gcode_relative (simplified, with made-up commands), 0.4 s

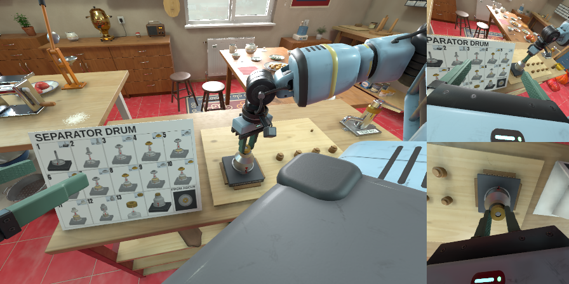R 390 -371 146, 1 2 -100, 15 99 2, 29. L 415 55 337, 49 -79 -38, -82 -57 12, 110. Base. Head -38 44. Camera 161 -50 534, 57 -44 -69, -62 -79 0

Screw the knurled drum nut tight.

T1 G91 G1 X0.3 Y-0.4 Z-0.2 A-0.1 B1.0 C-45.2 S18.0
